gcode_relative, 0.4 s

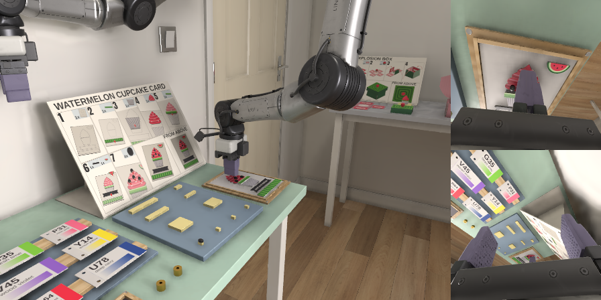R 659 -70 307, 0 0 -100, 0 -100 0, 94. L 166 -24 34, 0 0 -100, -92 -40 0, 0. Base. Camera 706 719 417, -54 -77 -33, -82 57 0

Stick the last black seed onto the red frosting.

T2 G91 G1 X0.2 Y-0.2 Z-5.8
